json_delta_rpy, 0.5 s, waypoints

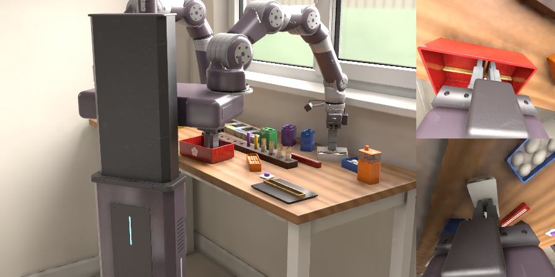R 466 -419 869, 0 1 -100, -98 -20 0, 11. L 355 -12 843, 0 1 -100, -40 -91 0, 16. Base. Camera -1380 -718 1371, 89 37 -25, 38 -93 -1

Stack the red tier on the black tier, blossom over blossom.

{"right": {"position": {"x": -0.5, "y": 0.3, "z": -15.7}, "rotation": {"roll": -0.1, "pitch": -0.1, "yaw": 0.0}, "grip": 0.00}, "left": {"position": {"x": -0.4, "y": 1.1, "z": -0.4}, "rotation": {"roll": -0.1, "pitch": 0.0, "yaw": 0.0}}, "base": {"forward": -0.1, "left": 0.0, "turn_left": 0.0}}
